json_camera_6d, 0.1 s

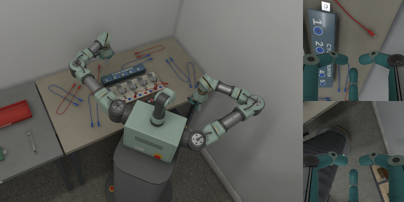R 281 29 1680, -11 56 82, 88 44 -18, 24, tips 0 -20 132, 17 10 133, -17 10 132. L -320 -288 1871, -12 45 89, -93 -36 6, 23, tips 0 20 133, 17 -10 133, -17 -10 133. Base. Camera 1540, 11 -57 -81
{"right": {"position": [0.281, 0.029, 1.680], "rotation": [0.462, -0.699, 0.546, 0.880, 0.439, -0.183], "gripper": 0.024, "thumb": [0.000, -0.020, 0.132], "index": [0.017, 0.010, 0.133], "middle": [-0.017, 0.010, 0.132]}, "left": {"position": [-0.320, -0.288, 1.871], "rotation": [-0.346, 0.818, -0.460, -0.931, -0.360, 0.059], "gripper": 0.023, "thumb": [0.000, 0.020, 0.133], "index": [0.017, -0.010, 0.133], "middle": [-0.017, -0.010, 0.133]}, "base": [0.000, 0.000, 0.000]}

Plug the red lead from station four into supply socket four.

{"right": {"position": [0.282, 0.029, 1.680], "rotation": [0.462, -0.699, 0.546, 0.880, 0.439, -0.183], "gripper": 0.024, "thumb": [0.000, -0.020, 0.133], "index": [0.018, 0.010, 0.132], "middle": [-0.017, 0.010, 0.132]}, "left": {"position": [-0.367, -0.316, 1.933], "rotation": [-0.016, 0.912, -0.411, -0.993, -0.064, -0.103], "gripper": 0.024, "thumb": [0.000, 0.020, 0.133], "index": [0.017, -0.010, 0.133], "middle": [-0.017, -0.010, 0.133]}, "base": [0.000, 0.000, 0.000]}
